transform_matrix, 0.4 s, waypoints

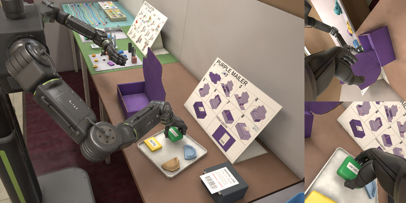R 569 -260 49, 1 0 -100, 99 17 0, 56, tips 13 4 104, 18 72 105, 3 73 105, -10 72 102, -23 73 92. L 497 216 170, 81 -48 -35, 51 86 0, 44, tips 13 -11 105, 18 -67 105, 3 -68 106, -11 -69 103, -23 -69 92. Base. Camera 134 -950 807, 34 73 -59, 92 -38 6
right matrix: -0.165 0.986 0.005 0.569 0.986 0.165 -0.001 -0.260 -0.002 0.005 -1.000 0.049; gripper: 0.056; thumb: 0.013 0.004 0.104; index: 0.018 0.072 0.105; middle: 0.003 0.073 0.105; ring: -0.010 0.072 0.102; little: -0.023 0.073 0.092
left matrix: -0.298 0.509 0.807 0.497 0.177 0.861 -0.478 0.216 -0.938 0.000 -0.347 0.170; gripper: 0.044; thumb: 0.013 -0.011 0.105; index: 0.018 -0.067 0.105; middle: 0.003 -0.068 0.106; ring: -0.011 -0.069 0.103; little: -0.023 -0.069 0.092
base: 0.000 0.000 0.000

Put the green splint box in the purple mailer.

right matrix: -0.221 0.975 0.002 0.565 0.975 0.221 -0.001 -0.244 -0.001 0.002 -1.000 0.085; gripper: 0.041; thumb: 0.013 0.022 0.103; index: 0.018 0.062 0.105; middle: 0.003 0.069 0.105; ring: -0.010 0.070 0.102; little: -0.023 0.076 0.091
left matrix: -0.298 0.509 0.807 0.497 0.176 0.861 -0.478 0.216 -0.938 0.000 -0.346 0.170; middle: 0.003 -0.067 0.106; ring: -0.011 -0.069 0.102
